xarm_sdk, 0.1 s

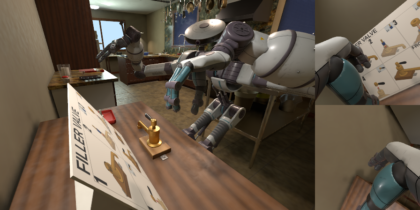R 751 -230 333, 62 69 -36, 54 -72 -44, 119, tips 21 -14 152, 30 130 154, 6 130 155. L 662 476 224, 37 17 -91, -91 -14 -39, 70, tips 21 -13 153, 34 -103 154, 9 -103 155. Camera 886 757 375, -41 -82 -39, -89 45 -1
right.set_servo_cartesian([751.5, -230.3, 333.3, -129.4, -55.0, -8.1])
right.set_gripper_position(850)
right.move_thumb(21.3, -13.6, 151.9)
right.move_index(29.9, 129.6, 153.6)
right.move_middle(5.7, 130.3, 154.5)
left.set_servo_cartesian([661.7, 476.2, 224.0, -156.8, 6.1, -78.7])
left.set_gripper_position(501)
left.move_thumb(21.3, -12.7, 153.4)
left.move_index(33.5, -103.2, 154.5)
left.move_middle(8.9, -103.4, 154.7)

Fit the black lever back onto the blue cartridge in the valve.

finish()
